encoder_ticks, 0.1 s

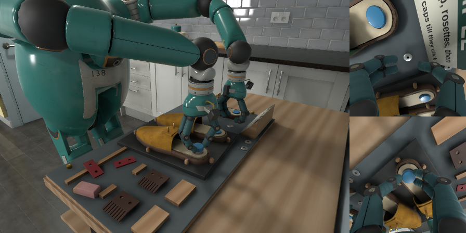R joints 94 31 -86 70 -87 76 1, 536 -40 872, 1 1 -100, -54 -84 -2, 22, tips 0 -19 145, 12 19 146, -12 20 147. L joints 97 51 -106 82 -76 60 20, 526 208 841, 0 -1 -100, 90 -44 0, 37, tips 0 28 130, 12 -26 130, -12 -26 130. Torso joints 477. Base. Camera 778 -489 1192, -53 73 -43, 81 58 0
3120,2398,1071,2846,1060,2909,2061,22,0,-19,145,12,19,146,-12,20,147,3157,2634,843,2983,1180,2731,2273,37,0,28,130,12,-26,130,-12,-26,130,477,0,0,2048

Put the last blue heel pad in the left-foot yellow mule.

3112,2393,1067,2840,1055,2901,2058,7,0,-16,144,12,16,146,-12,16,146,3157,2634,843,2982,1180,2731,2273,37,0,28,130,12,-26,131,-12,-26,131,477,0,0,2048
